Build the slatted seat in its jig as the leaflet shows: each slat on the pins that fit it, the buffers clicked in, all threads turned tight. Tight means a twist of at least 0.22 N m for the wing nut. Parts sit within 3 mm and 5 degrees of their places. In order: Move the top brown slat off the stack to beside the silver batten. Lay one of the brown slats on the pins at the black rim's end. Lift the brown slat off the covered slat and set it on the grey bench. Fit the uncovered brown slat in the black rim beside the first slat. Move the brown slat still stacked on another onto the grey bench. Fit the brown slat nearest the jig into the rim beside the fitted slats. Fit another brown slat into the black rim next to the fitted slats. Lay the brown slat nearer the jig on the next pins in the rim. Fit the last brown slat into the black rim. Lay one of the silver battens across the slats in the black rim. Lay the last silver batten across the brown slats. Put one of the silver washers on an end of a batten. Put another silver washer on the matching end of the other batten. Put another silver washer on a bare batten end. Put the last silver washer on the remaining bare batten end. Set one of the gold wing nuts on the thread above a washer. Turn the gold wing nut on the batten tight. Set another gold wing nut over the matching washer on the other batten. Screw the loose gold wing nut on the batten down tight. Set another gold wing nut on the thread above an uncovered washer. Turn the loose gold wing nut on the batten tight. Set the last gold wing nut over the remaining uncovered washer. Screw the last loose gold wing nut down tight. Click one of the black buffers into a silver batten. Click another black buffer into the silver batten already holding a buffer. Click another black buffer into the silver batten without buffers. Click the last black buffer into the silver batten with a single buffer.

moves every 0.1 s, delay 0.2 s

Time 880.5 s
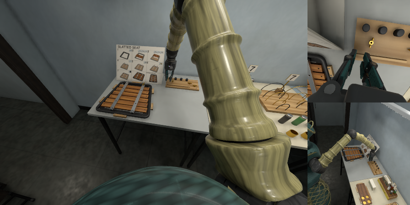C545 R534630454500600500595500468022e530502356 E482545

R506503505e503506504
Re499500500
hold
R499499500
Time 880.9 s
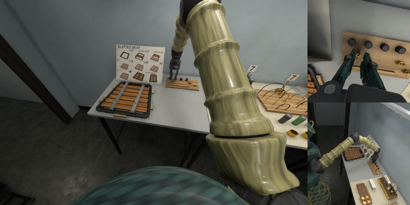C545 R543633461500600500595500469022e535509362 E482545

hold
hold
R498500500
hold
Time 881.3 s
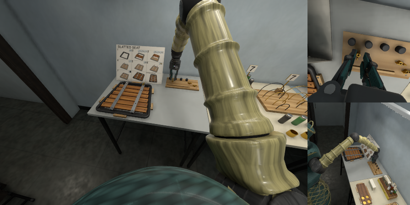C545 R543633461501600500595500469022e535509362 E482545

hold
R500499500
hold
R500500500
R500506500
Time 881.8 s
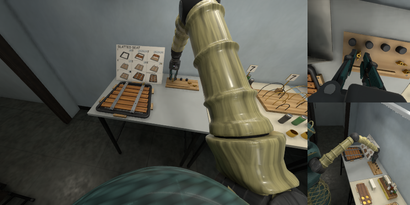C545 R542633462501600500595500469022e535509362 E482545

R500513500500500501500
R500515499
R500511499
R500505500
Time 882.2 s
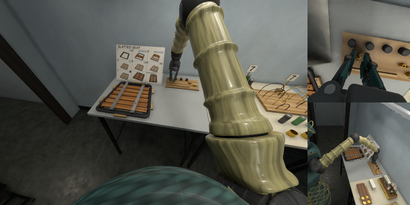C545 R543637462500600500595500469022e535510363 E482545

hold
hold
R500499499500500500478
hold
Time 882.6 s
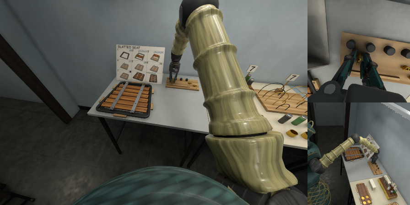C545 R543639462500600500595500469022e536512364 E482545

hold
R499500500
hold
hold
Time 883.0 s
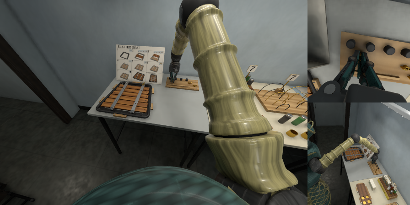C545 R543639462500600500595500469007e536512364 E482545

R500495500
R500489500
R500479499
R497472497500498500500
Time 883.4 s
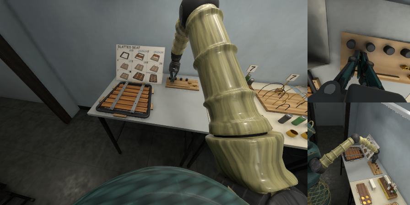C545 R543638462500600500595500469007e536512363 E482545

R487470489500488500500
R474474479500477499500
R464484471500466499500
R457494469499458500500
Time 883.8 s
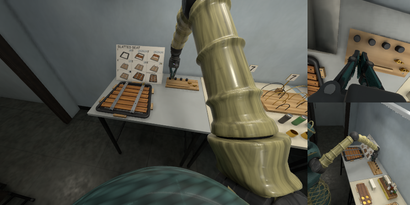C545 R540628460499600501597501477007e536504359 E482545

R453500475499454500500
R450501482499453500500
R447500489499454500500
R446499495500454501500
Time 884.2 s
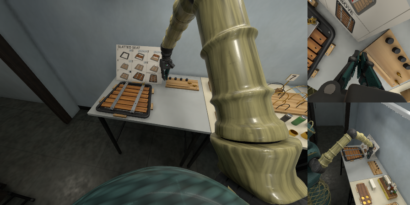C545 R520625447501600500590499544007e535495352 E482545

R445500500500454501500e496511508
R446500504500454501500e493515510
R445500506500454501500
R446500507500454500500
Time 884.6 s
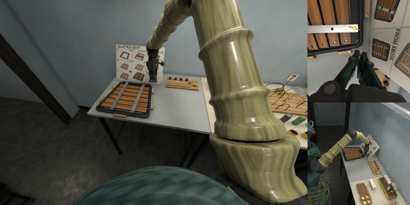C545 R496624445501600500540500592007e533497353 E482545

R447500508500454500500
R446501508500454501500
R446501507500454501500
R447502507500456501500
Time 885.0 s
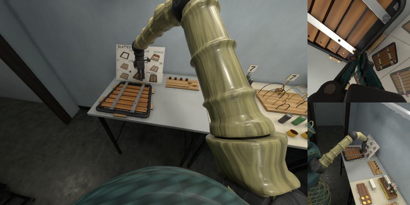C545 R472624448501600500471500596007e529506359 E482545

R451506506501465501500
R456510506501476501500
R466512504500487501500
R476511503
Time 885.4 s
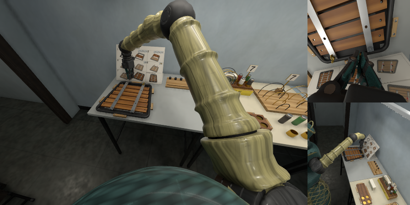C545 R450626451501600500423500563007e521519364 E482545

R488507501
R496502500501501500500
hold
hold
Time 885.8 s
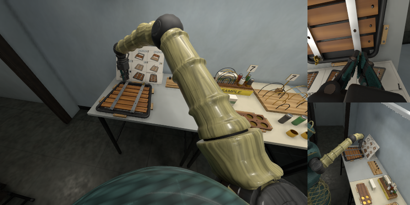C545 R441630452500600500418500558007e513528366 E482545

hold
R501505500
R501510500
R500512500
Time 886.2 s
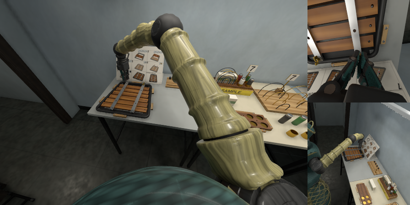C545 R441630452500600500419500558007e513528366 E482545

R499509500
R499505499
R500503499
hold
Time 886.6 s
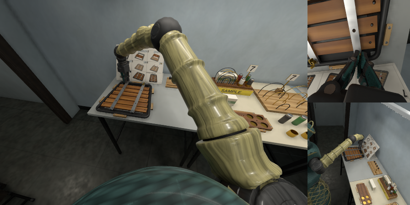C545 R441635453500600500419500558006e512530367 E482545

hold
R500501500500521500500
R500501500500543500500
R500501500500552500500
R500501500500549500535
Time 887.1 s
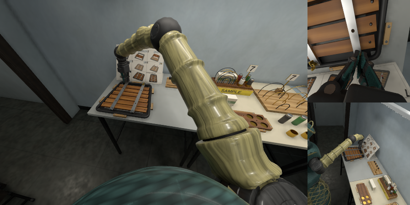C545 R441635453500600500426500568006e511530366 E482545

R500501500500530500500
hold
hold
R500499500500500500500
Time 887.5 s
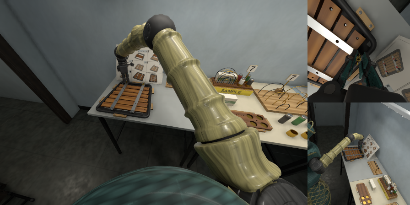C545 R441635453500600500480500598018e506528364 E482545

hold
hold
hold
R503495500503499478500e472516494
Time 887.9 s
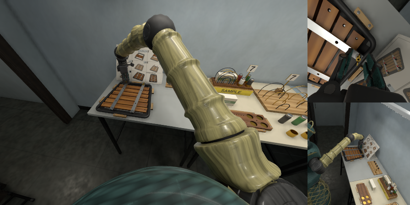C545 R441635453500600500484500599042e506528364 E482545

R505490500507499457500e447538490
R499491500509500453500e442556490
R499493501508501457500e448571490
R506495498506501466500e460555488
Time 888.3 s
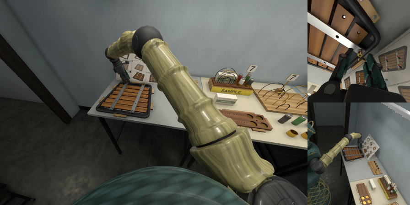C545 R443633453538592506482500598042e496536362 E482545

R515498491504500482500e486505493
R518497484e505469497
R514497477e509463497
R501499476
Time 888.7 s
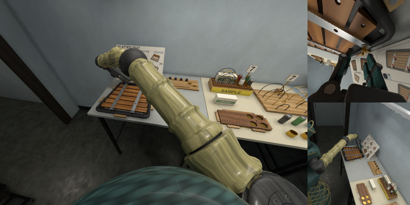C545 R447632451569571512483500599042e482553358 E482545

R489500479499500499500
R481500486
R477501498
R478502510
